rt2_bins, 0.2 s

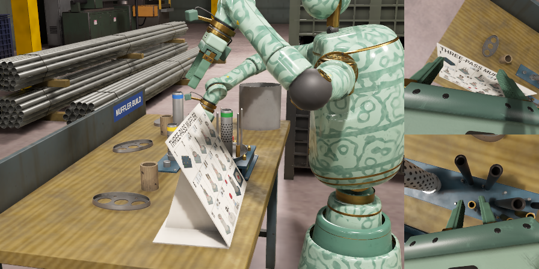R 619 -203 44, 44 24 -87, 47 -88 0, 30. L 442 449 388, 50 16 -85, 30 -95 0, 110. Base. Camera 131 1660 602, 22 -94 -28, -97 -23 -1

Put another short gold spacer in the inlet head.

0 128 128 127 128 128 128 185 128 128 128 128 128 128 0 128 128 128
